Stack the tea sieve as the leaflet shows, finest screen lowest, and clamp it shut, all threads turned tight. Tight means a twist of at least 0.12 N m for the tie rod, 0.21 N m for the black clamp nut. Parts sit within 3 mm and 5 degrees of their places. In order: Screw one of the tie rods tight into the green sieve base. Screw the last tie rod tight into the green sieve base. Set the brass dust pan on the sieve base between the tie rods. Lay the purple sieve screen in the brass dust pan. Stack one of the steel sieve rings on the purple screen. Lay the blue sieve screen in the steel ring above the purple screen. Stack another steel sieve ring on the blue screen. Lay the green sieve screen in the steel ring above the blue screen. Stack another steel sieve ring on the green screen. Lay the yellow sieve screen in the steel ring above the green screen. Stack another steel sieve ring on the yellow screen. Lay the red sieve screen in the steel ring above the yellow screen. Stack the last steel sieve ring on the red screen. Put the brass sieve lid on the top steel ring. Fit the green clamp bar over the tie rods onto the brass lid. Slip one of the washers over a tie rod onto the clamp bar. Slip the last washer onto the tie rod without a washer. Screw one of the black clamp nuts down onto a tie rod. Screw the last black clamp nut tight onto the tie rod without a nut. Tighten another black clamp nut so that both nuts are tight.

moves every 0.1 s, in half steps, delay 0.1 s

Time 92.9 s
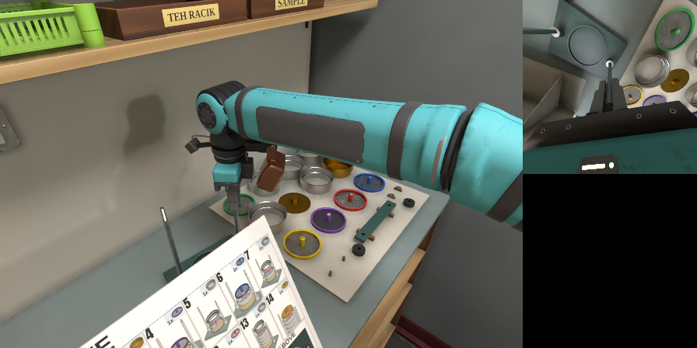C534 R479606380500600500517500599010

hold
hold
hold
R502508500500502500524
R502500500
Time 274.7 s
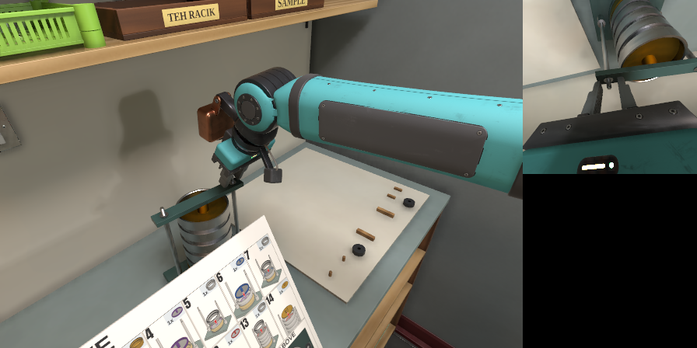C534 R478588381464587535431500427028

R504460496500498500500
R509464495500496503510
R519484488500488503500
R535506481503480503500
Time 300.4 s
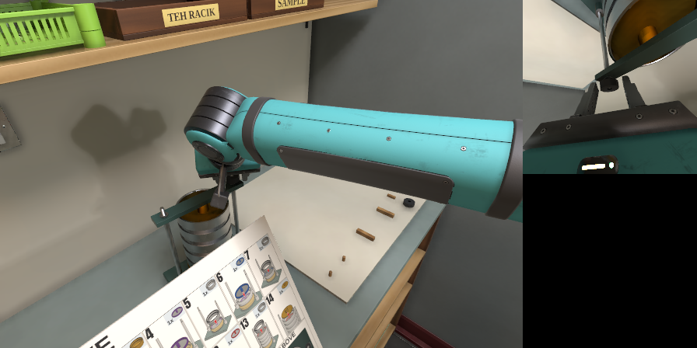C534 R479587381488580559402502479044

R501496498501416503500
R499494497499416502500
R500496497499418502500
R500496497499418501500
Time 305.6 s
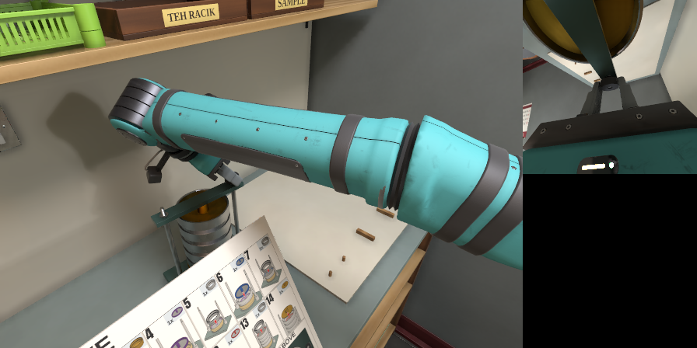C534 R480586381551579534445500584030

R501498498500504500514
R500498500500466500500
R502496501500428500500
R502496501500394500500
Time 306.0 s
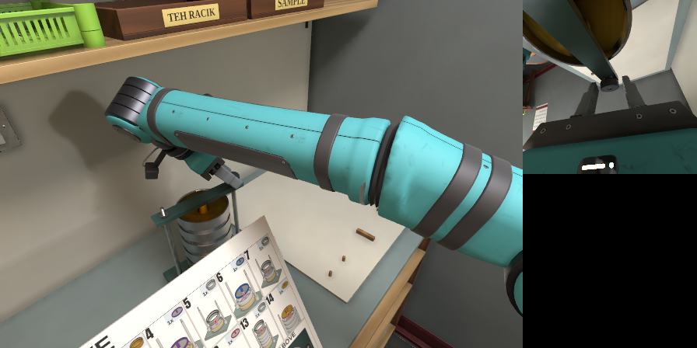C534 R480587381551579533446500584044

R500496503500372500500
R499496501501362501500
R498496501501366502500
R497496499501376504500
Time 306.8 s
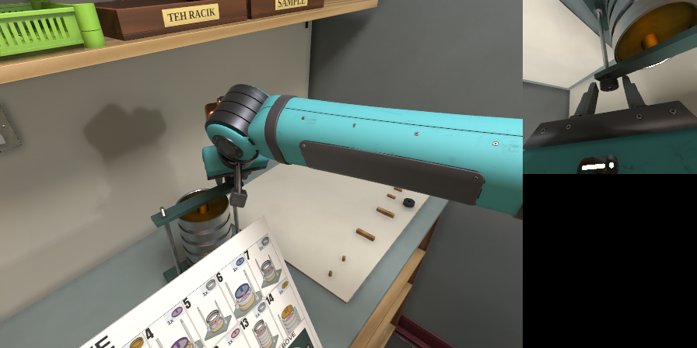C534 R479587381477579557407500462044

R501496498501416503500
R501496498501418503500
R500496497500420503500
R500496497500420503500
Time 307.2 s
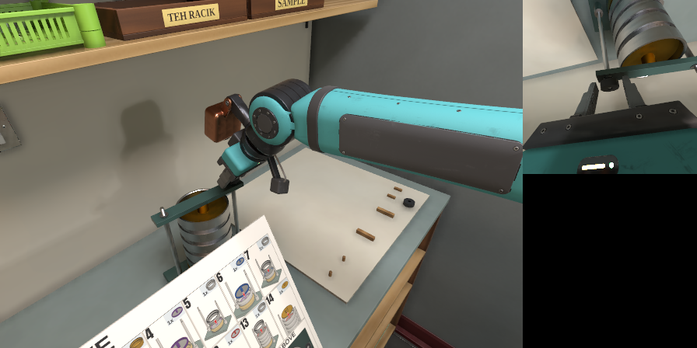C534 R479587381453579539436500423044

R500496497500414503500
R501496497499408503500
R500496496501402502500
R500498494500390500500
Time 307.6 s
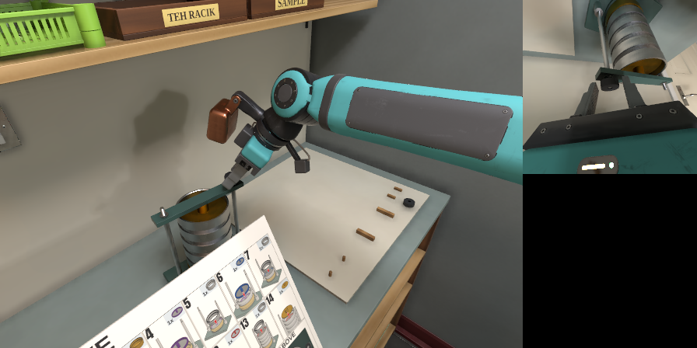C534 R478587380439579511482500402044

R501496494500378500500
R502498496498368500500
R503498497498366501500
R504498495497380501500
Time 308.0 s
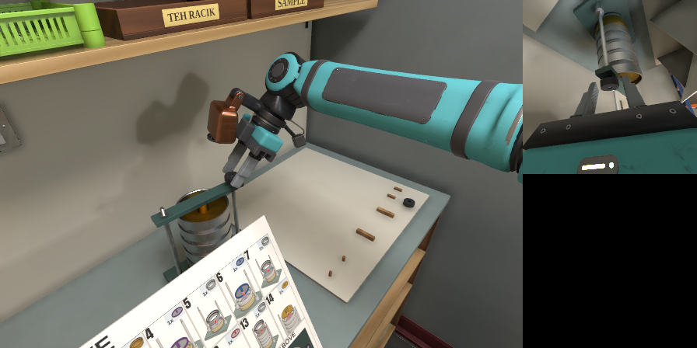C534 R478586379447579470550501413044

R505496496497402500500
R504496496496438499500
R505496496496468498500
hold
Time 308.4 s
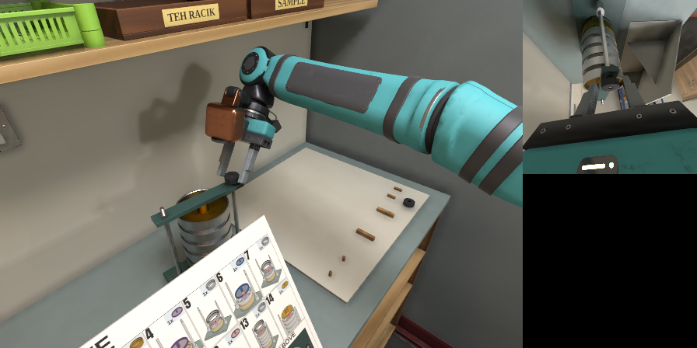C534 R479586379469579447587501450044

R504498498
R502498499500500500500
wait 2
R501498497502500499500
R501498497502500499477
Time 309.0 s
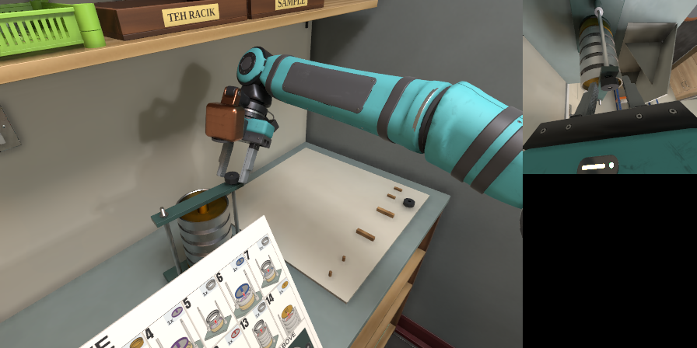C534 R479586379470578445588500453044

R501496497
hold
hold
R502496499500504500500
R502496499500526500500
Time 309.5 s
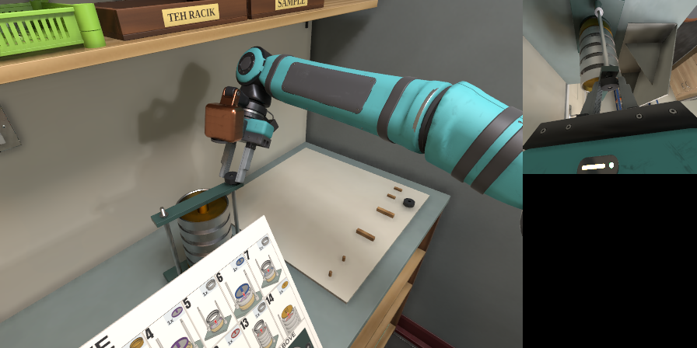C534 R479587379471579446588500453030

R500496500500556500500
R500496500500592500500
R498496501500616500500
R499496501500630500500
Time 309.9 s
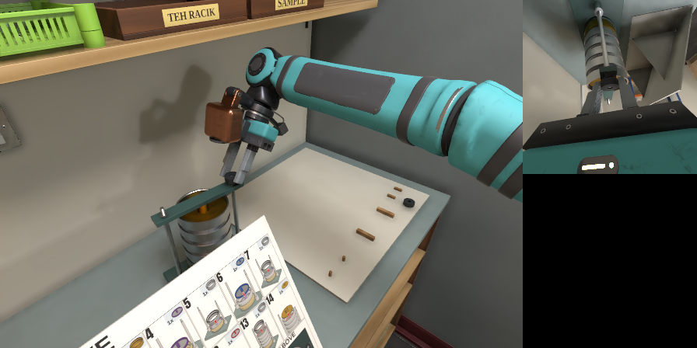C534 R478586379458579456573500431030

R500496503500632500500
R501496503501624503500
R501496502501612502500
R502496500502600502500
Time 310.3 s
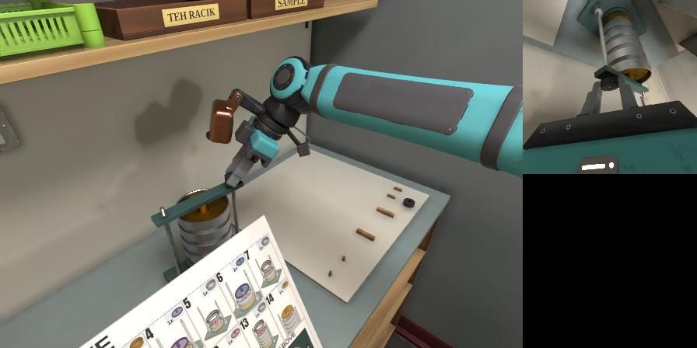C534 R478587380439579497506500400030

R502496502500592502500
R502496501500586502500
R504496500501582502500
R503496498501580502500
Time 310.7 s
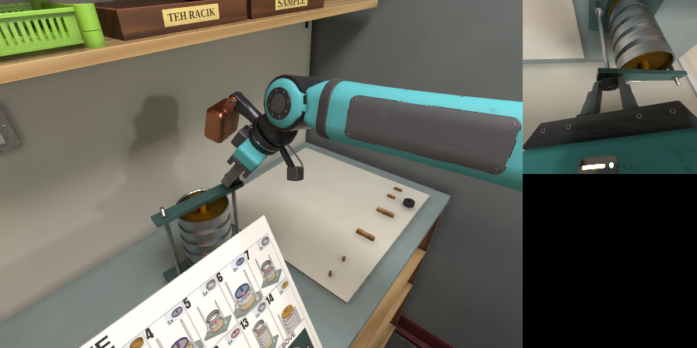C534 R478587381447579530451500413030

R504496499501580502500
R504496499501580501500
R504496498500584500500
R504498498500592500500
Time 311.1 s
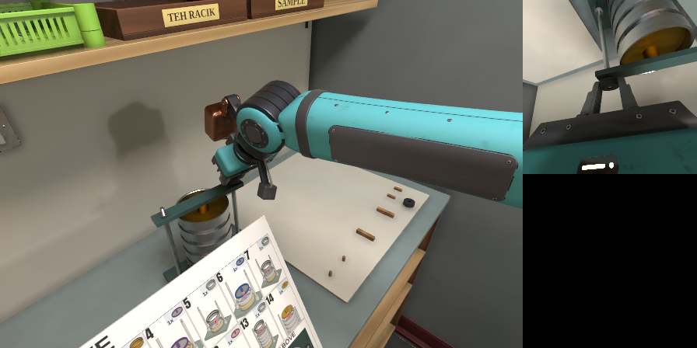C534 R479587381466579552417500445030

R505498498500602500500
R505498498500614500500
R507498497500626500500
R506498496500636500500
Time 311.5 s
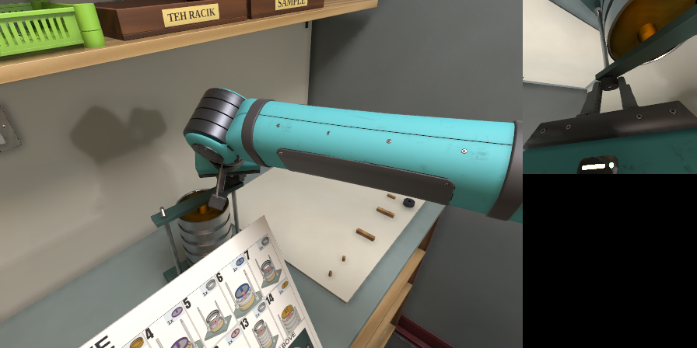C534 R479587381499579562400500499030

R505498495500640500500
R504498494500628500500
R503498493500610500500
R503498494501576501500
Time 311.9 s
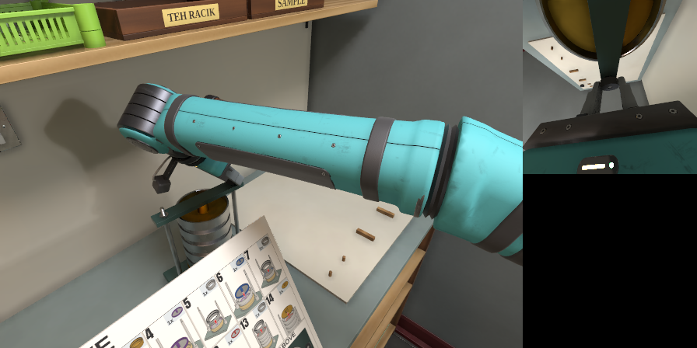C534 R480587381543579544429500570030

R501498496500542500514
R501498498500500500500
R502496501500462500500
R503496504500424500500
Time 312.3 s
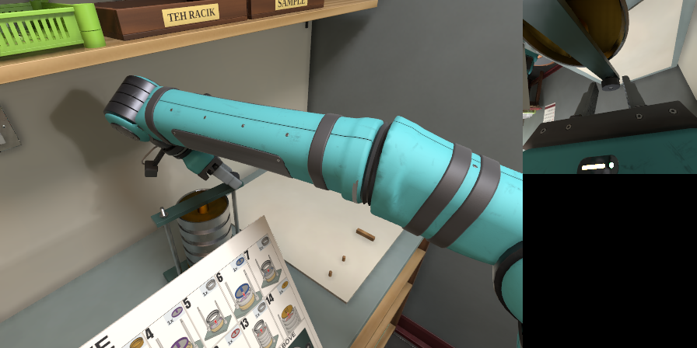C534 R480587380555579528455500589044

R502496501502392501500
R499496502502372501500
R497496500501362501500
R497496499501366502500
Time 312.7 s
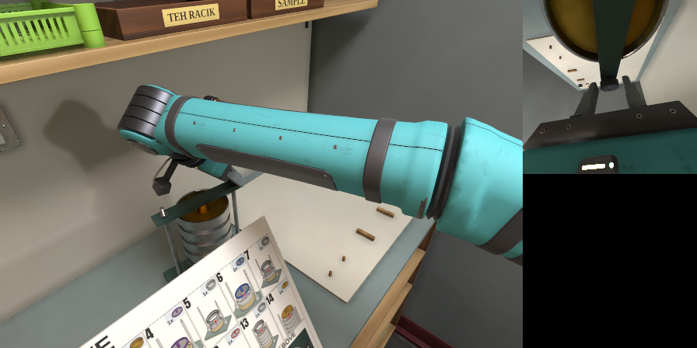C534 R480587381533579552415501553044

R497498499501374502500
R498496498500384502500
R498496498500396502500
R498496498502408502500
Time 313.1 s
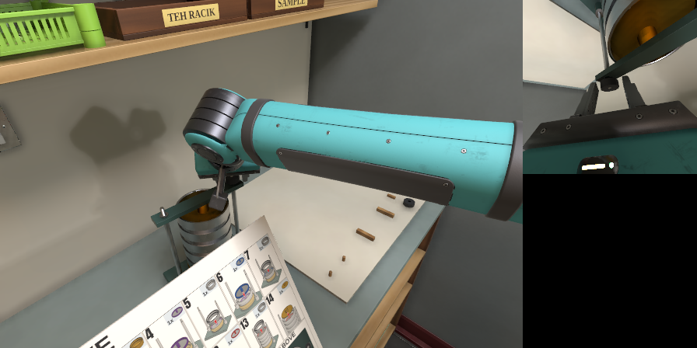C534 R479587381489579560402501481044

R499496497501414503500
R499496497501418503500
R500496500501418503500
R501496499500420503500
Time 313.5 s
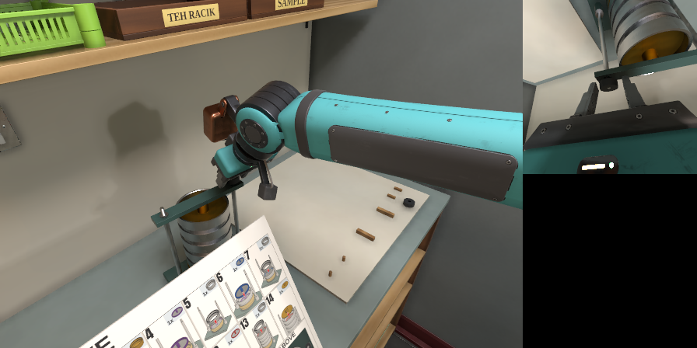C534 R478587380460579546425501434044

R501496499500418503500
R500496497498414501500
R500496496498408501500
R499496496498400501500
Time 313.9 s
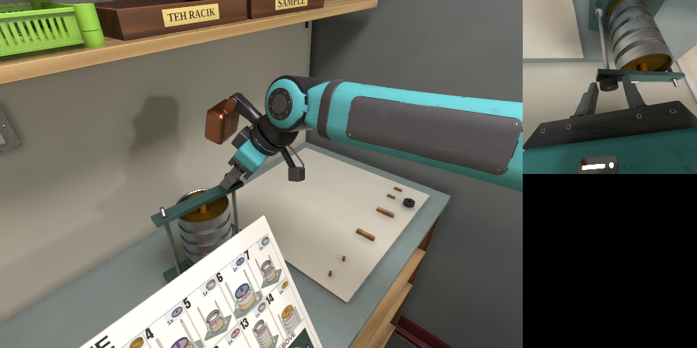C534 R478587380443579523464501407044

R501498494498388500500
R501498494498376500500
R502498494498366500500
R505498497498368499500
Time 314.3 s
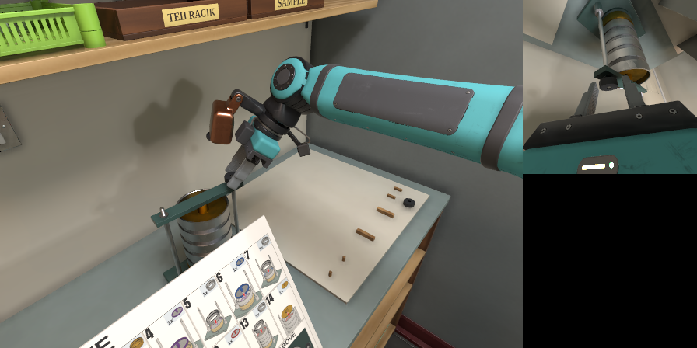C534 R478587379441580485526501403044

R504498496496382500500
R505498496496408499500
R504496496496444498500
hold
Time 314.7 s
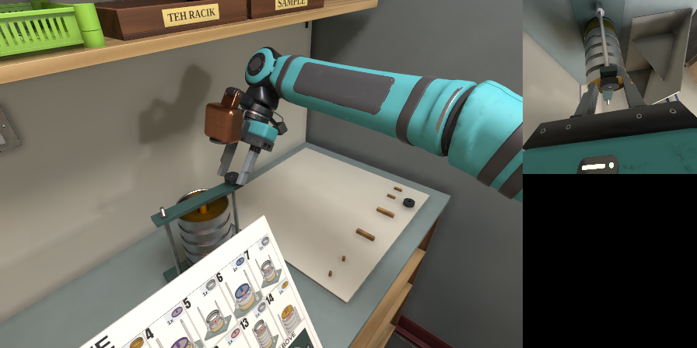C534 R479587379465579450582501443044

hold
hold
hold
R501500502
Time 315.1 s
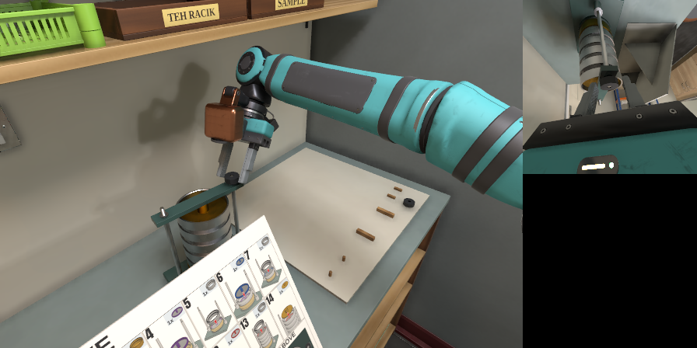C534 R479586379471579446588500453044

R501500502500500500477
hold
hold
hold
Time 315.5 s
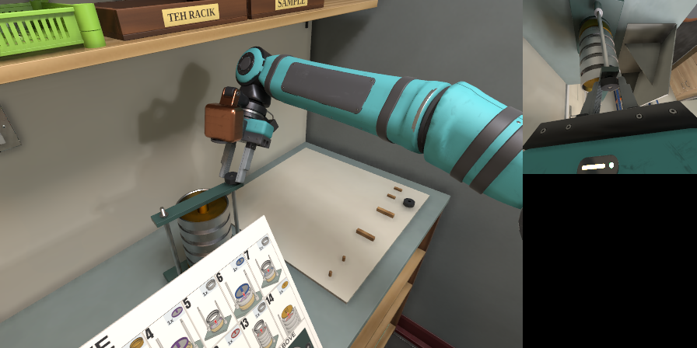C534 R479587379471579446588500453030

R502498499500504500500
R500498500500526500500
R500498500500554500500
R498498501500592500500
R498498501500616500500
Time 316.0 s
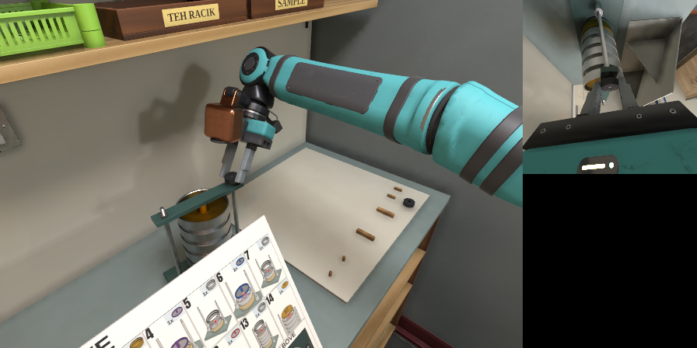C534 R479587379465579450582500442030

R497500503500632500500
R499500504502632501500
R501500503501624503500
R501498502501610502500
